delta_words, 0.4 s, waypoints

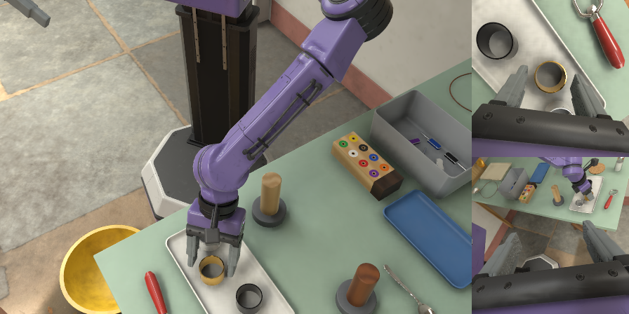R -300 463 722, 75 58 -32, -47 12 -87, 94. L -48 816 404, -10 93 -37, -96 0 27, 66. Camera 857, 0 78 63, 100 0 0

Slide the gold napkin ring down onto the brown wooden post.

R away 1 L down 7 tipaway 0 close 27
